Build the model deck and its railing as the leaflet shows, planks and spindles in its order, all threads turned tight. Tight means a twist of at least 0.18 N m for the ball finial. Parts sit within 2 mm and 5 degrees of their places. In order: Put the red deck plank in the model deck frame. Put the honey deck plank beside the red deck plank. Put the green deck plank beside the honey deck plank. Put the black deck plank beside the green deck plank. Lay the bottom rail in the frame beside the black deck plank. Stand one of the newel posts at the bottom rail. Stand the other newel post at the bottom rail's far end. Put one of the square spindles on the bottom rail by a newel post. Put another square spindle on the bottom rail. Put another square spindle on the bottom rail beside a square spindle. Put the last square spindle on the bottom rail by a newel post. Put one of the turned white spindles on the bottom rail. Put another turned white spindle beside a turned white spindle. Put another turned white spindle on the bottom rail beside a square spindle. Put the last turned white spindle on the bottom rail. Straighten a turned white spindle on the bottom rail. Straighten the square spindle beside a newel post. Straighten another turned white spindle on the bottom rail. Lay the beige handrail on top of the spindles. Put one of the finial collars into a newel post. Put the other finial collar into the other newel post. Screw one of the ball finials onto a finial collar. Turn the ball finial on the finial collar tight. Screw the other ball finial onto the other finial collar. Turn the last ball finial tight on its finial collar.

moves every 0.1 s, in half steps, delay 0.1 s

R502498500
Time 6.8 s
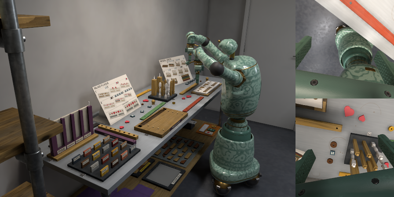C521 R594632829500600500486500401110e638595884 L597650743500600500515500599110e614609673

L497508492500500502500
R500500500 L490522477502500504500
L482540454503498508500
L474554435503498512500
L475558423503500516500
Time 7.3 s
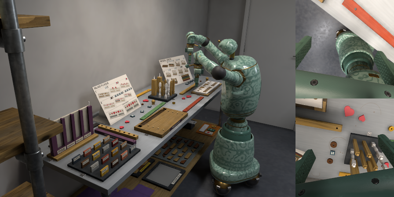C521 R594632829500600500486500401110e638595884 L593657736495600501514499599110e616614668

L479556416502500518500
L488552411502502518500
L496546405502504518500
L507536402502506518500
L517526401500508520500
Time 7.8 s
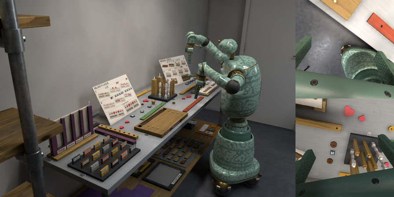C521 R594632829500600500486500401110e638595884 L589671711479598505517499599110e636633650

L527516402498510520500
L537506405498510518500
L542498407499512516500e635554498
L548494408497512516500e629562516
L552490410497512514500e612562526
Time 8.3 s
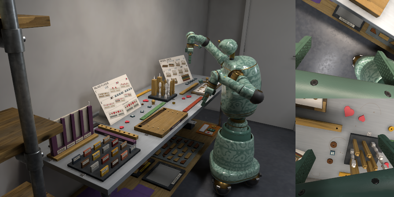C521 R594632829500600500486500401110e638595884 L599674685463592507527503596110e673647643

L554486410497510512500e595558533
L558486413495508508500e577540533
L560484413496506502500e558524529
L562478417497500490500e545494516
Re500498500 L572472418498494480500e537456507
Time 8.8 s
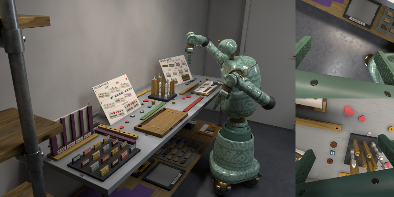C521 R594632829500600500486500401110e638596884 L614670661457590508534508594110e699661652

L577466427497486464500e528414497
L578458441497476447500
L563460464495474447500
L542470484494478457500e495380506
L521482494496486474500e491420507
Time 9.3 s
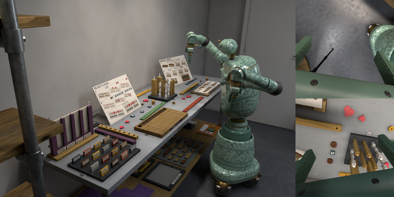C521 R594632829500600500486500401110e638595884 L633662646488599502521501598110e706636653

hold
hold
hold
R502502498500502500460
R507518493500516500460
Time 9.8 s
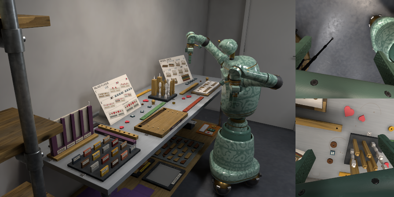C521 R594632829500600500486500401110e638595884 L635660645500600500515500599110e705626654

R512536481500532500460
R519560470500552500481
R526578460500568500500
R530586455500576500500
R533588451498578500500
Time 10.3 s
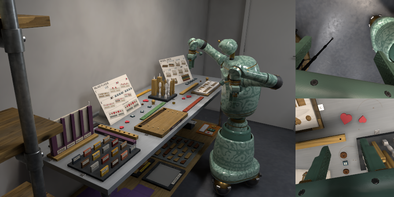C521 R599647822500600501444501417052e633602885 L635660645500600500515500599110e705626654

R533586449498578500500
R533584449500578500500
R533586449500578500500 L502500500
R533586451498578500500
R530588455498580502500
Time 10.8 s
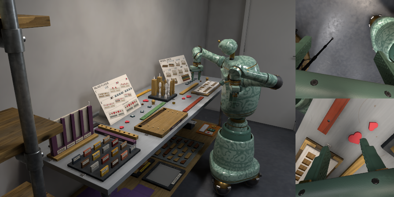C521 R608671808500600501403501476052e621616880 L635660645500600500515500599110e705626654

R528590460500580502500
R521590468500578500500
R516588477498572500500
R509570487498550500500
R504546496500528500500
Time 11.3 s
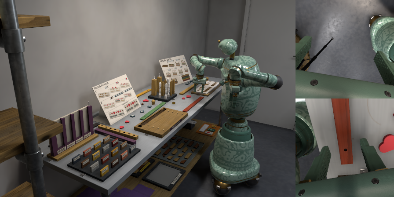C521 R614695800501600500411500545052e613634872 L635660645500600500515500599110e705626654

R502524500500512502500
hold
R500500500500500500500
hold
hold
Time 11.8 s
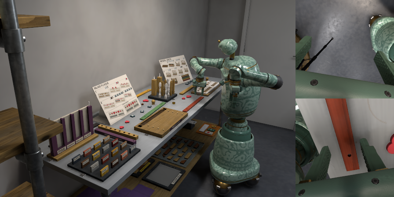C521 R614700799500600500415500553052e612639871 L635660645500600500515500599110e705626654

R500512500
R500528500
R502542500
R502548500
R502542500
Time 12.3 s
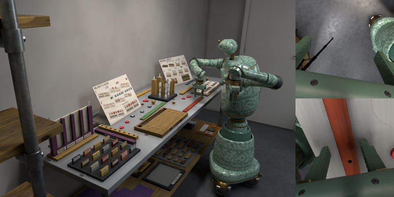C521 R614707799500600500415500553052e612643871 L635660645500600500515500599110e705626654

R502528500
R500512500
R500502500
hold
hold
R502500500500500500472
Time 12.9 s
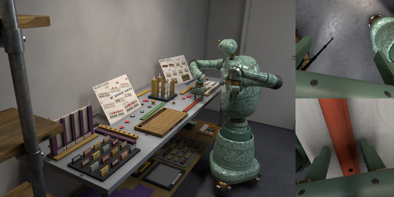C521 R614712799500600500415500552052e612647871 L635660645500600500515500599110e705626654

hold
hold
hold
R500488500
R500468500
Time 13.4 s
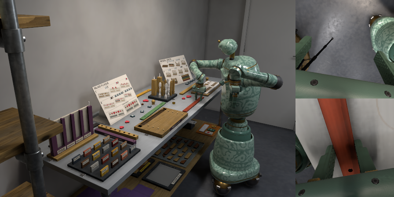C521 R614712799500600500415500553034e612647871 L635660645500600500515500599110e705626654

R500456500
R500454500
R500464500
hold
R500496500
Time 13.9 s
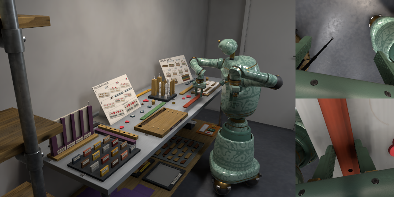C521 R614702799500600500415500552034e612641871 L635660645500600500515500599110e705626654

hold
hold
R485490491498502502500
R464482481
R441472469
R426464457
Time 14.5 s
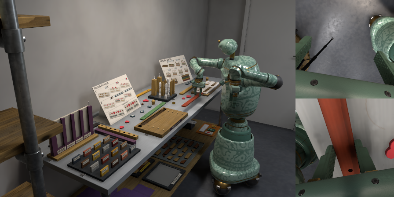C521 R610700797500600500415500553034e611639869 L635660645500600500515500599110e705626654

R420460455
R422460457
R439470466
R458480476
R479488488
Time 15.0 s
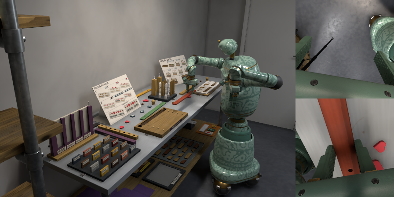C521 R591691785501600500415501553034e608632856 L635660645500600500515500599110e705626654

hold
hold
hold
hold
B501504499
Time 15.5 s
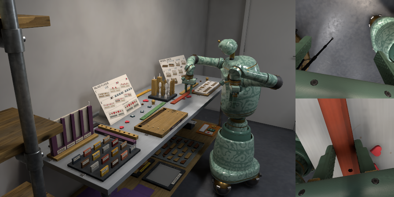C521 R588690784500600500415500553034e608632854 L635660645500600500515500599110e705626654

B502510498
R500500498 B503517496
R500500498 B504525494
L500500498 B505531493
B507537492
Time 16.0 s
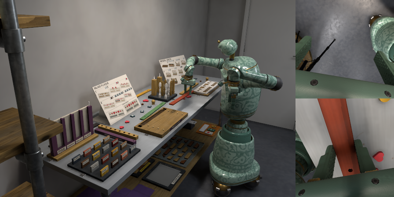C521 R585690777500600499416500554034e606632848 L630660638500600500516500599110e701626647

B508543490
B508547489
B509551489
B510554488
B510556487
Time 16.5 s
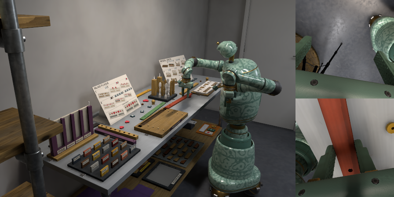C521 R577690757500600500418500558034e601632828 L617659616500600500520500598110e688626624

B510557487
B510558487
B510556488
B510554488
B509551488
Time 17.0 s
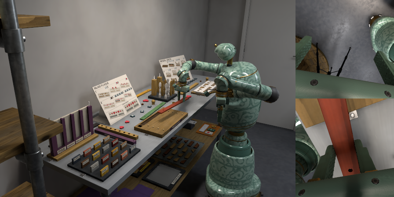C521 R566690733500600500421500561034e593632803 L598660590500600500525500597110e671626595

B509548489
B508543491
B507538492
B505532493
B504525494
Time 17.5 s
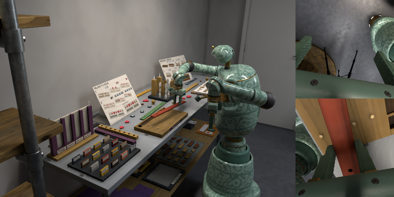C521 R556690715500600500423500564034e586632783 L584660571500600500528500596110e655626572

B503518495
B502510498
hold
hold
hold
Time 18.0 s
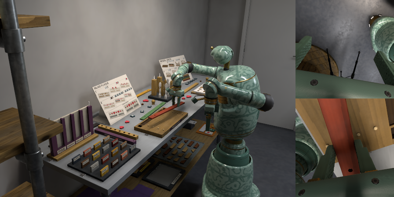C521 R554690711500600500424500565034e583632777 L579660566500600500529500596110e650626565

hold
R508498481500496500500
R518498459500490500500
R524498438500482500500
R526502430500478500500
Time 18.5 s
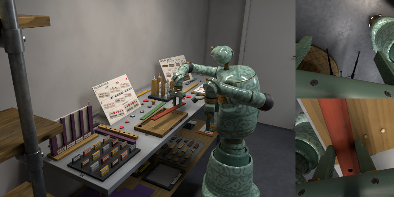C521 R556690705500600500421500561034e582631774 L580660567500600500529500596110e650626565

R520516452500484500500
R510528481500492500500
R502522498
hold
hold
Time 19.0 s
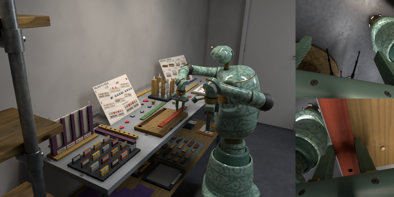C521 R559694697501600501415500552034e580633765 L579660567500600500529500596110e650626565

hold
hold
R500516498
R502532498498498502500
R502534498
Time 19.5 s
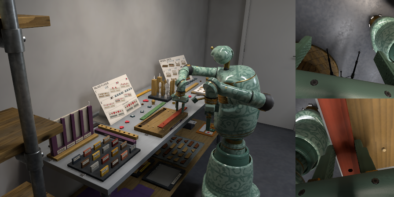C521 R560697696500600501415500552034e580634765 L580660566500600500529500596110e650626565

R500528498
R500516498
hold
hold
hold
R502506502
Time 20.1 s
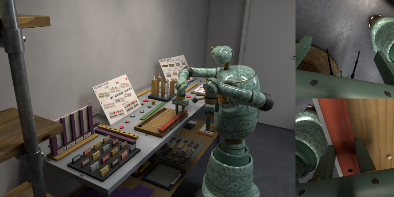C521 R560702696500600500414500552034e580638765 L580660566500600500529500596110e650626565

R502514502
R500518500
R500516500
hold
hold
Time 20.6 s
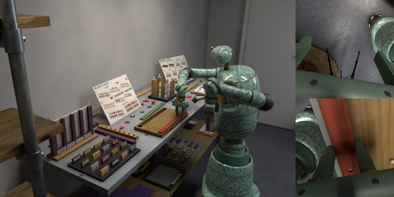C521 R560705696500600500415500552034e580641765 L580660566500600500529500596110e650626565

R502502500500500500510
R502502500500500500508
hold
R500500500
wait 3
R500478500
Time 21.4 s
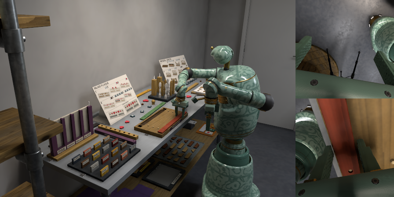C521 R560706696500600500415500552042e580641765 L580660566500600500529500596110e650626565

R501456506500498500510
R505444533500486500500
R508444563500474500500
R510456587500466498500
R511472599500460498500
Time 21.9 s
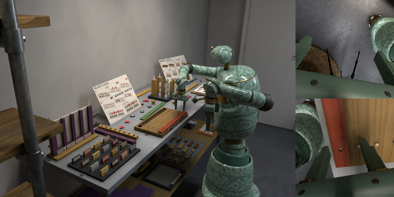C521 R560694705499600499408500540052e582633772 L580660566500600500529500596110e650626565

R513482604500458500500e542484590
R513488604500458500500
R513492606502456498500
R513496606502456498500
R513498606502458498500
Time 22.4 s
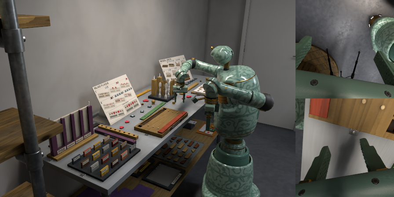C521 R563690733499600499400499501052e594627796 L580660567500600500529500596110e650626565

R512500608500458498500
R513502606500456500500
R513502606502456500500
R513504606502458498500
R513506606502458498500
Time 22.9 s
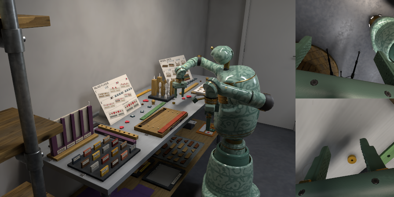C521 R565690762500600499408499461052e612625814 L580660566500600500529500596110e650626565

R513510604500458500500
R511512597500460500500
R510518573502472500500
R506520543502484500500
R502512520502492498500
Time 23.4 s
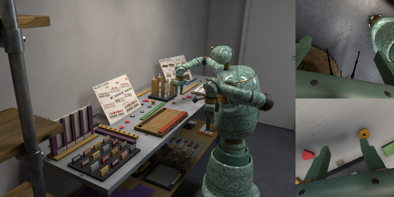C521 R568694786500600499425499433052e628627824 L580660567500600500529500596110e650626565

hold
hold
hold
B501501503
B505502512
B510503524
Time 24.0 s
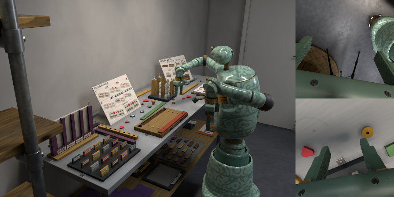C521 R567695787500600499427500432052e628628824 L580660566500600500529500596110e650626565

B515504535
B520505546
R500500500 B523507555
B525508561
B528509566
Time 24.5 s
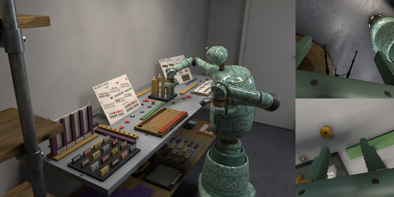C521 R544695772501600499438500422052e599628817 L589660555500600500515500599110e659626564

B528509566
B527508565
B526508561
B523507555
B519506546
